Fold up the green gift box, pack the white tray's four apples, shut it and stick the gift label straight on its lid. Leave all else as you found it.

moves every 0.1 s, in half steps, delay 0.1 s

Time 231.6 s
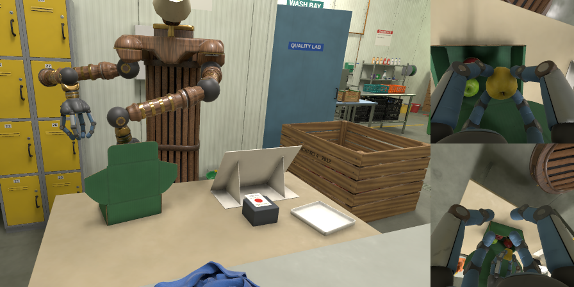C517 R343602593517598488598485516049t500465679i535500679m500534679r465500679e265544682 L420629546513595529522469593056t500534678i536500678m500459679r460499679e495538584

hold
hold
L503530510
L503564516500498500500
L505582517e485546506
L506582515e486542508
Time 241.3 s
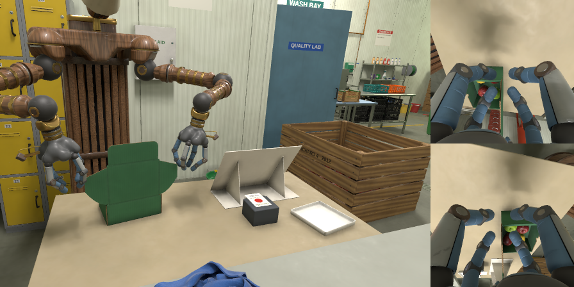C517 R377616492516598514525482595049t500465679i535500679m500534679r465500679e266547515 L475617548479598494595518474035t500529676i526500675m500474675r474500675e511536655

Lt500507504r490500505
hold
L502498501
hold
hold
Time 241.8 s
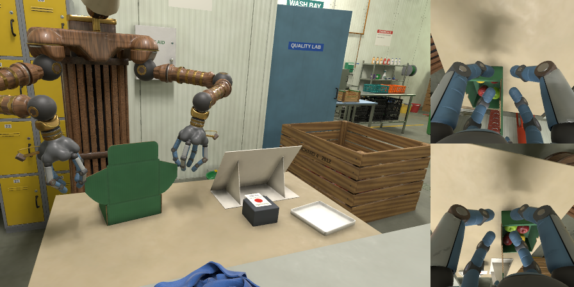C517 R376616492516598514525482595049t500465679i535500679m500534679r465500679e266547515 L475616548480598493595518474050t500535679i534500679m500465679r466500679e511535655

hold
R521498515t500506500i494500500m500495500r505500500 L477498492t500494500i496500500m500505500r505500500
R541498527 L455498482
R547500532t500506500i494500500m500495500r505500500 L450498477t500494500i495500500r505500500
R541500527t500506500i494500500m500495500r505500500 L456498477t500494500i495500500m500505500r505500500
R536498523t500506500i494500500m500495500r505500500 L461498480t500494500i495500500m500505500r505500500
